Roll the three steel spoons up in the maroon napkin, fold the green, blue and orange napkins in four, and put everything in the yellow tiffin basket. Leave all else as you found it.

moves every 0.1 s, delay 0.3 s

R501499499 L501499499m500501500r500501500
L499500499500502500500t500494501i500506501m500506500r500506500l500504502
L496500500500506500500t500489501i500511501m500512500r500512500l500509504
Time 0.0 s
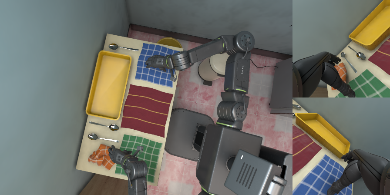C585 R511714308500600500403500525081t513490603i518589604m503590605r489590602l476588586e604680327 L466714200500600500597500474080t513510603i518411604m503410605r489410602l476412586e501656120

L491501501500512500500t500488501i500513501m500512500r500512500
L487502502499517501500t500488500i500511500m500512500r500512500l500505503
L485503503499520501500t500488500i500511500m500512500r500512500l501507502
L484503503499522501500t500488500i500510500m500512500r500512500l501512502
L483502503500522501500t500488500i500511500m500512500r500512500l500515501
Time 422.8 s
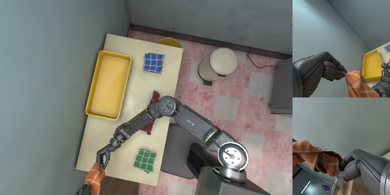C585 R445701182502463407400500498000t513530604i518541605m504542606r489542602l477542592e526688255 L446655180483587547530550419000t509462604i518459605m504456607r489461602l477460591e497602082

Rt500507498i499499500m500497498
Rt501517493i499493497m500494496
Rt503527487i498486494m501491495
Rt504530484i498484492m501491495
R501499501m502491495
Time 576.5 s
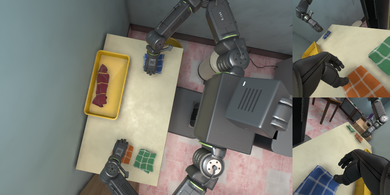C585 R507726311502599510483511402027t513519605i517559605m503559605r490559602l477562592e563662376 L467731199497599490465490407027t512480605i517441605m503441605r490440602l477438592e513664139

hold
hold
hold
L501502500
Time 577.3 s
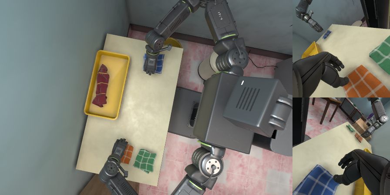C585 R507726312502599510483511402027t513519605i517559605m503559605r490559602l477562592e563662376 L467731199497599490465490407027t512480605i517441605m503441605r490440602l477438592e513664139

L501516502
L502516502
L502516501
L501516501501500500500
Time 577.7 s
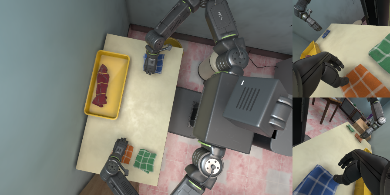C585 R507726312502599510483511402027t513519605i517559605m503559605r490559602l477562592e563662376 L467736200497600491465491407027t512481605i517441605m503441605r490440602l477438592e512666140

L501516500
L501515500
L501513499
L501510499
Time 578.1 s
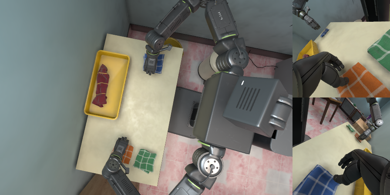C585 R507726312502599510483511402027t513519605i517559605m503559605r490559602l477562592e563662376 L467741200497600492465491407027t512480605i517441605m503441605r490440602l477438592e511667141

L501507499
hold
hold
hold
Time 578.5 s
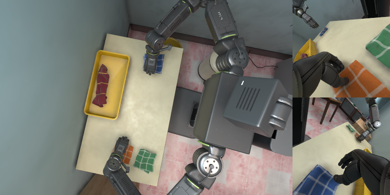C585 R507726312502599510483511402027t513519605i517559605m503559605r490559602l477562592e563662376 L467746200497600492465492407027t512480605i518441605m503441605r490440602l477438592e510669141

L500502499500500500500t500497500i500502500m500502500r500502500l500503500
L500502499501500500500t500495500i500504500m500505500r500505500l500505500
Lt500495500l500505500
Lt500495500i500504500m500505500r500505500l500505500
L501502499500500500500t500495500i500505500m500505500r500505500l500505500
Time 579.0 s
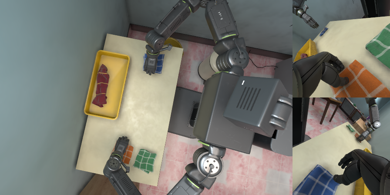C585 R507726312502599510483510402027t513519605i517559605m503559605r490559602l477562592e563662376 L467746200497600493465492407025t512479605i518442605m503442605r490441602l477440592e510669142

Lt500495500m500505500l500505500
Lt500495500i500505500m500505500r500505500l500505500
Lt500495500i500506500m500505500r500505500l500505500
Lt500494500i500506500m500505500r500505500l501505500
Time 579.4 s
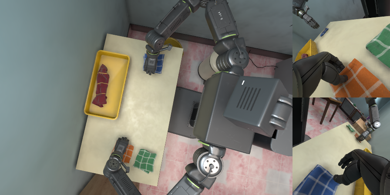C585 R507726312502599510483510402027t513519605i517559605m503559605r490559602l477562592e563662376 L467746200497600494465493407014t512473605i518445606m503448605r490448602l476447592e510669142

Lt500494500i500507500m500506500r500505500l501505500
Lt500493499i500507499m500506499r500505500l500505500
Lt500491499i500508499m500507499r500505500l500505500
Lt500494499i500507499m500507499r500505500l500505500
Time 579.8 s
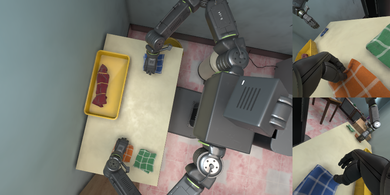C585 R507726312502599510483510402027t513519605i517559605m503559605r490559602l477562592e563662376 L467746200497600494465493407005t512469605i518450606m503453606r490453602l477453592e510669142

Lt500496499i500506499m500504499r500505500
Lt501495498
Lt502479493i499507497m501505497
Lt504468487i498512494m502508495
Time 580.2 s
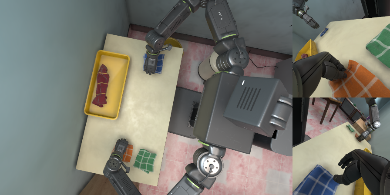C585 R507726312502599510483510402027t513519605i517559605m503559605r490559602l477562592e563662376 L467746200497600493465493407000t512468606i518456606m502458607r490460602l477459592e510669142

Lt505461482i498516492m502510494
Lm501511494
hold
hold
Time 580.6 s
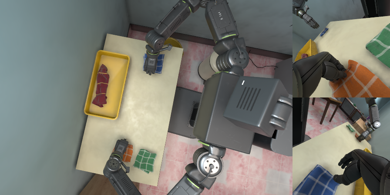C585 R507726312502599510483510402027t513519605i517559605m503559605r490559602l477562592e563662376 L467746200497600493465493407000t512465606i517456606m504457606r490462602l477460592e510669142

hold
L501502499
L501499499
L501495498
L500492498499500500500
L500489497i499519491
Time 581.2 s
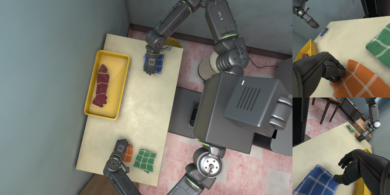C585 R507726312502599510483511402027t513519605i517559605m503559605r490559602l477562592e563662376 L467746200497600494465493407000t512463605i517455606m504457606r490462602l477460592e510669141

L500487498t506468483
L501487498
L501488498499500500500
L500488498
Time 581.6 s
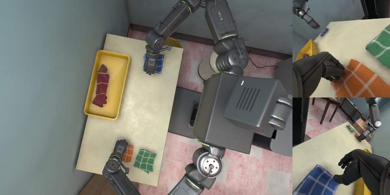C585 R507726311502599510483511402027t513519605i517559605m503559605r490559602l477562592e563662376 L467743199497600493465492407000t511461605i518454606m504455607r490462602l477460592e511669141

hold
hold
hold
L501499500
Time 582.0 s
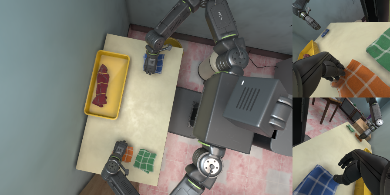C585 R507726312502599510483511402027t513519605i517559605m503559605r490559602l477562592e563662376 L467740199497600492465492407000t511461604i518455606m504455607r490462602l477460592e512668140

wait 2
L500497499
L500494497
L499489495
L499486494500499501500
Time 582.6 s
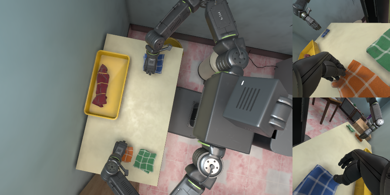C585 R507726311502599510483511402027t513519605i517559605m503559605r490559602l477562592e563662376 L467739199497600492465491407000t511461605i518454606m504455607r490462602l477460592e512667140

L499485493
L498484493500499500500
L498484493
L497484493500499500500e501494498
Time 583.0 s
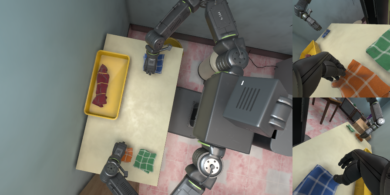C585 R507726311502599510483511402027t513519605i517559605m503559605r490559602l477562592e563662376 L466736197497600492465491407000t511461605i518454606m504455607r490462602l477460592e513667139

L497485493500499500500e502494498
L497485493e502494498
L498486493500499500500
L498488493
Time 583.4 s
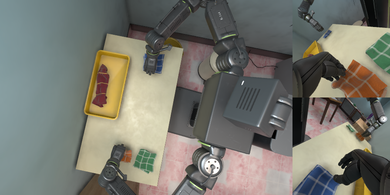C585 R507726311502599510483511402027t513519605i517559605m503559605r490559602l477562592e563662376 L465732195497600492466491406000t511461605i518454606m504455607r490462602l477460592e515666138

L498490495500499500500
L499493496
L500495498
hold
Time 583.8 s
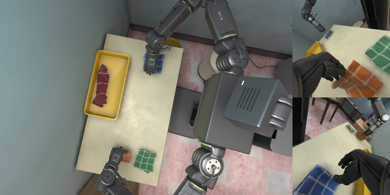C585 R507726311502599510483511402027t513519605i517559605m503559605r490559602l477562592e563662376 L464727193497600492467492406000t511461605i518454606m504455607r490462602l477460592e516664137

hold
hold
L500497500500499500500
L499493500
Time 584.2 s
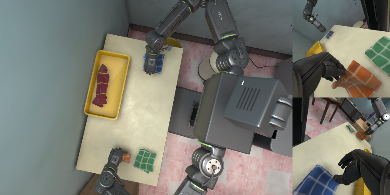C585 R507726311502599510483511402027t513519605i517559605m503559605r490559602l477562592e563662376 L463725192497600492467492406000t511461605i518454606m504455607r490462602l477460592e516664137

L498489499
L497486499500499500500
L497484500
L496484501500498500500
L495484503
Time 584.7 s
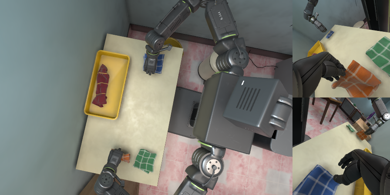C585 R507726311502599510483511402027t513519605i517559605m503559605r490559602l477562592e563662376 L463724192497600492468492406000t511461605i518454606m504455607r490462602l477460592e516663137

L495484504499498500500
L495484506500498500500
L495485506
L495486506500498500500
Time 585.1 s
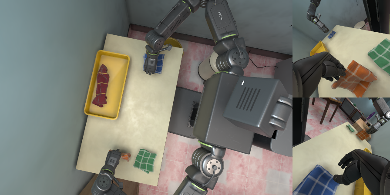C585 R507726311502599510483511402027t513519605i517559605m503559605r490559602l477562592e563662376 L461719192498600492470492405000t511461605i518454606m504455607r490462602l477460592e516663137

L495488505
L496490504
L498493503
L499496502
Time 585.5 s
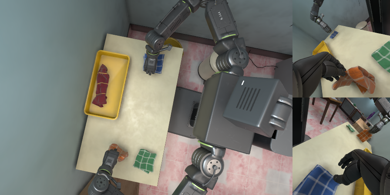C585 R507726311502599510483511402027t513519605i517559605m503559605r490559602l477562592e563662376 L460715193498600492471492405000t511461605i518454606m504455607r490462602l477460592e514661138

hold
hold
hold
hold
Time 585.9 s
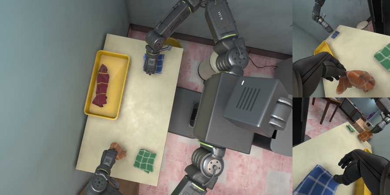C585 R507726311502599510483511402027t513519605i517559605m503559605r490559602l477562592e563662376 L458712195498600492472491404000t511461605i518454606m504455607r490462602l477460592e513661139

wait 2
L503497503500499500500
L505495506
L507493510
L508492513500499500500
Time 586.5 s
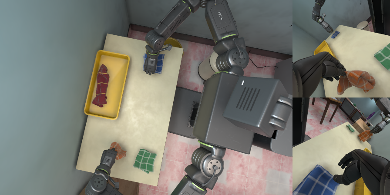C585 R507726311502599510483511402027t513519605i517559605m503559605r490559602l477562592e563662376 L458711195498600492472491404000t511461605i518454606m504455607r490462602l477460592e513661139

L510493516
L510494517
L511496518500499500500
L511497518
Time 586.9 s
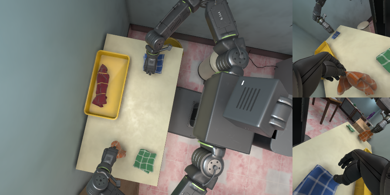C585 R507726311502599510483511402027t513519605i517559605m503559605r490559602l477562592e563662376 L460710198498600491474491404000t511461605i518454606m504455607r490462602l477460592e513660139

L511497517e498496502
L511498517e498494502
L512498517e497495503
L512499518
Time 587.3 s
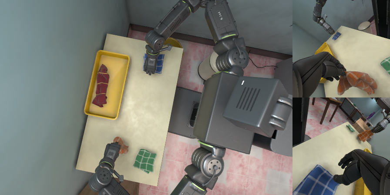C585 R507726311502599510483511402027t513519605i517559605m503559605r490559602l477562592e563662376 L463708204498600491474491404000t511461605i518454606m504455607r490462602l477460592e513660139

L512499518
L511499517
L511499517
L512499517
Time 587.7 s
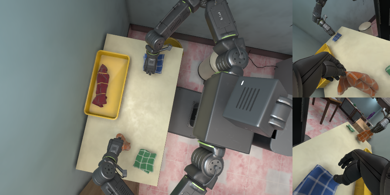C585 R507726312502599510483511402027t513519605i517559605m503559605r490559602l477562592e563663376 L466708208498600491474491404000t511461605i518454606m504455607r490462602l477460592e512659140

L512499518
L511500518
L511500517
L511500517
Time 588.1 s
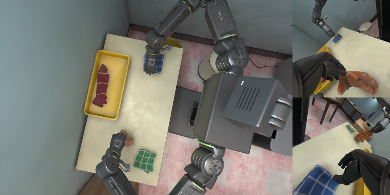C585 R507726312502599510483511402027t513519605i517559605m503559605r490559602l477562592e563663376 L470708215498600491474491404000t511461605i518454606m504455607r490462602l477460592e511658141

L511499517
L511500517
L511500518
L511501518
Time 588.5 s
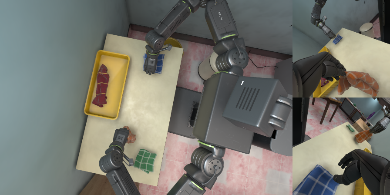C585 R507726312502599510483511402027t513519605i517559605m503559605r490559602l477562592e563663376 L473708220498600491474491404000t511461605i518454606m504455607r490462602l477460592e509658143

L511501518
L511502517
L510502515
L509502513
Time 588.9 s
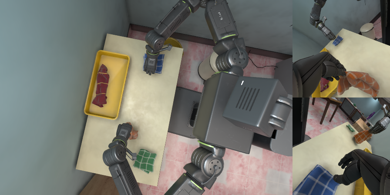C585 R507726312502599510483511402027t513519605i517559605m503559605r490559602l477562592e563663376 L476708226498600491474491404000t511461605i518454606m504455607r490462602l477460592e507658145

L507502511e494497506
L505502508e495495506
L503501505e497497503
hold
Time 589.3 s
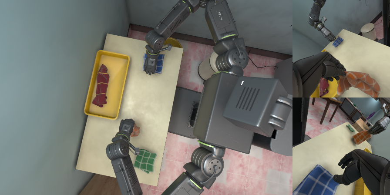C585 R507726312502599510483511402027t513519605i517559605m503559605r490559602l477562592e563663376 L479709231498600491475491404000t511461605i518454606m504455607r490462602l477460592e504657147

hold
hold
L501501500500498501500
L501502500500496501500
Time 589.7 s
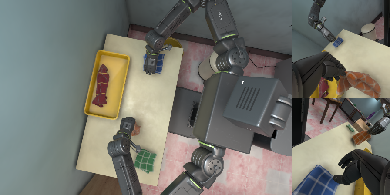C585 R507726312502599510483511402027t513519605i517559605m503559605r490559602l477562592e563662376 L480710233498600491475491404000t511461605i518454606m504455607r490462602l477460592e503656148

L502504501500493500500
L502505501501490500500
L501507501501489500500
L501507501500488500500
L502507502500488500500
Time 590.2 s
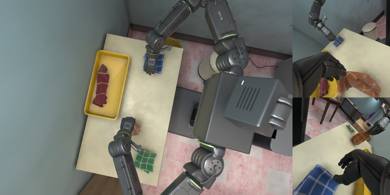C585 R507726312502599510483511402027t513519605i517559605m503559605r490559602l477562592e563662376 L480710233498600491478491403000t511461605i518454606m504455607r490462602l477460592e503657148

L502508503500488500500
L502509504499488500500
L502510505499489500500
L502511507498489500500
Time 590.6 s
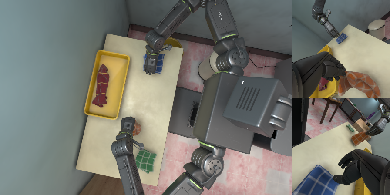C585 R507726312502599510483511402027t513519605i517559605m503559605r490559602l477562592e563662376 L480713234499600491491491401000t511461605i518454606m504456607r490462602l477460592e504657147

L503512508498490500500
L504513509498492500500e491496511
L504513510498494500500e490497511
L504513511498496501500
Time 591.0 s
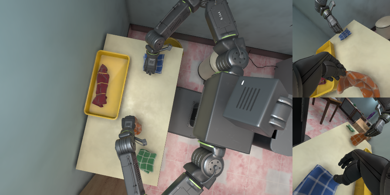C585 R507726312502599510483511402027t513519605i517559605m503559605r490559602l477562592e563662376 L480716235501600490504490401000t512461605i518454606m504456607r490462602l477460592e504658148

L504513511498498500500
L504513511497499500500
L504512511
L503511510497500500500
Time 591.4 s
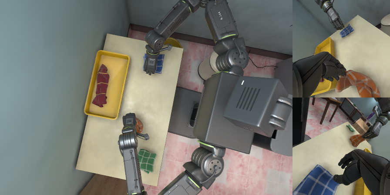C585 R507726312502599510483511402027t513519605i517559605m503559605r490559602l477562592e563662376 L481720238502599488511488401000t512461605i518453607m504456607r490462602l477460592e501657151

L503510509
L503508507498500500500
L502506505
hold
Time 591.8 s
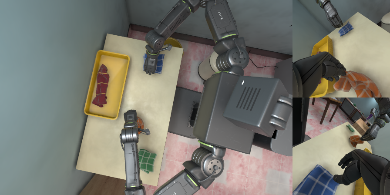C585 R507726312502599510483511402027t513519605i517559605m503559605r490559602l477562592e563662376 L482725242502599485512485402000t512461605i518453607m504456607r490462602l477460592e497658156

hold
hold
hold
hold
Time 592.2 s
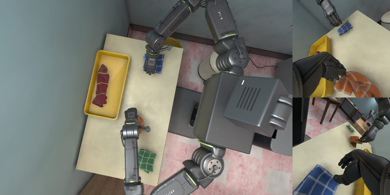C585 R507726312502599510483511402027t513519605i517559605m503559605r490559602l477562592e563662376 L483727244502599483512483402000t512461605i518453607m504456607r490462602l477460592e495658158

hold
L502501502499500500500
L503504504498501500500
L504507508497502500500
L504509511497503500500
L504510512497504500500
L504510513497504500500
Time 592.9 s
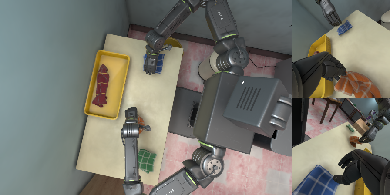C585 R507726312502599510483511402027t513519605i517559605m503559605r490559602l477562592e563662376 L483728245502598482512482402000t512461605i518453607m504456607r490462602l477460592e494658159

L504510512496504500500
L505511513496504500500
L505511513496505500500e490501522
L505510513497505500500e491501522
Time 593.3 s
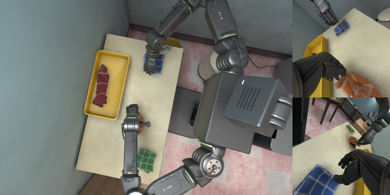C585 R507726312502599510483511402027t513519605i517559605m503559605r490559602l477562592e563662376 L484731249502598478508478403000t512461605i518453607m504455607r490462602l477460592e491659165

L504510513497505500500e491500523
L504509513497506500500e492503521
L505510513497507500500e492503523
L505510513497507500500e493505522
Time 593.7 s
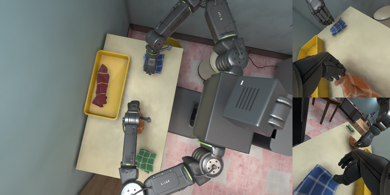C585 R507726312502599510483510402027t513519605i517559605m503559605r490559602l477562592e563663376 L485735253500596474502474404000t512461605i518453607m504455607r490462602l477460592e488660172

L505509513497507500500
L505509513497507501500
L504508512497507501500
L504507510497507501500
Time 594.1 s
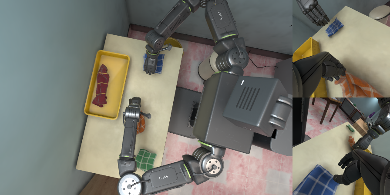C585 R507726312502599510483511402027t513519605i517559605m503559605r490559602l477562592e563662376 L486738257499595470495470405000t512461605i518453607m504455607r490462602l477460592e485660179

L503506508
L503504506499504500500
hold
hold
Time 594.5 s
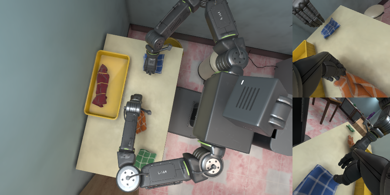C585 R507726312502599510483510402027t513519605i517559605m503559605r490559602l477562592e563662376 L487741261496594467488467407000t512461605i518453607m504455607r490462602l477460592e483662185

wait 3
L500500499
hold
L501500498
L501500498
hold
hold
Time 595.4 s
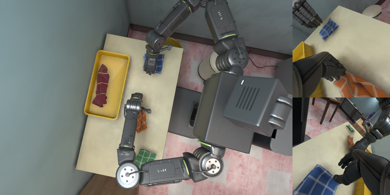C585 R507726312502599510483510402027t513519605i517559605m503559605r490559602l477562592e563662376 L487742262495594466486466407000t512461605i518453607m504455607r490462602l477460592e483663188

hold
L501499500
L501498501t504477489i499515494m500508495r499496500l499497501
L501497501t502497497i500502497m500496498r499485502l498488501
L501497501t501514500i500491499m500488498r499480500l499482501
L501497501t501519500i500486500m500488499r500486500l501484499
